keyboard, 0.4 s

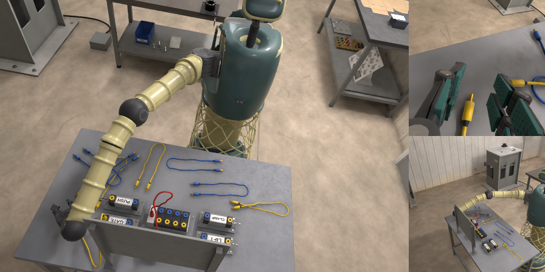R -455 1233 510, -48 65 59, 77 -1 63, 42. Base. Camera 1299, 9 79 61, 99 -11 0

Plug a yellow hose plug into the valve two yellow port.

> d5 r7 s6 B 0 0 -0.1
